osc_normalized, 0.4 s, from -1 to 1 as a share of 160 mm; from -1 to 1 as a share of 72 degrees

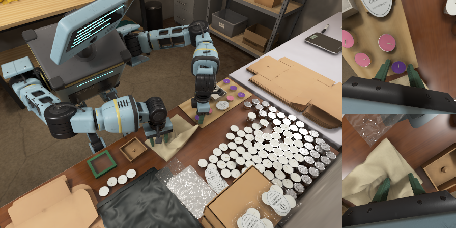R 539 94 16, 0 0 -100, -30 -95 0, 50. L 546 322 25, -1 0 -100, 85 -53 0, 46. Base. Camera 988 -159 789, -53 38 -76, 60 80 -2

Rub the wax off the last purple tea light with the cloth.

[0.001, -0.006, 0.207, 0.000, 0.000, 0.000, 0.09, -0.004, 0.081, 0.144, 0.000, 0.000, 0.000, 0.16, 0.000, 0.000, 0.000]
